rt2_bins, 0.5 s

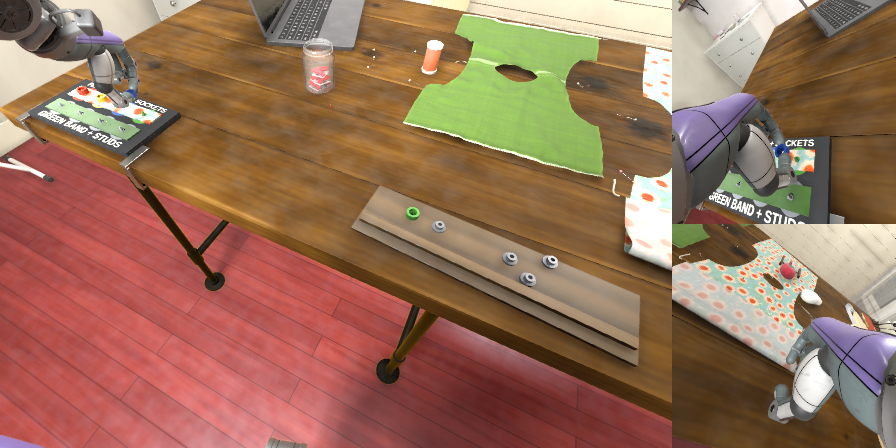R 297 -551 81, 0 -1 -100, 93 -36 0, 19, tips 17 23 106, 17 71 108, 6 43 74, -10 40 66. L 580 448 49, 3 0 -100, -96 -29 -3, 5, tips 18 -32 106, 18 -60 108, 7 -44 67, -10 -42 59. Base. Head 11 55. Camera 182 14 354, 56 11 -82, 20 -98 0

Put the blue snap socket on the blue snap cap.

0 128 128 128 128 128 128 204 128 128 128 128 128 128 128 128 128 128 128 128 138 167 115 128 128 122 251 128 128 128 128 128 128 128 128 128 128 128 128 128 128 128 128 128
